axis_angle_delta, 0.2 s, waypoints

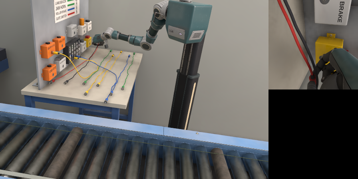R 167 -807 914, -46 -61 -65, 82 -57 -4, 2, tips 19 34 107, 18 59 109, 7 44 64, -10 41 58, -21 40 52. Base. Camera 1139 989 1486, -56 -71 -43, -81 58 9

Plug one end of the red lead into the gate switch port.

position: 0.5 2.5 5.0; rotation: 0.18 0.24 0.95 8.4; gripper: 0.0; thumb: 0.4 3.1 -2.5; index: 0.7 -3.0 -2.5; middle: 0.0 0.1 -0.1; ring: 0.0 0.0 0.0; little: 0.0 0.1 -0.1
base: 0.0 0.0 0.0
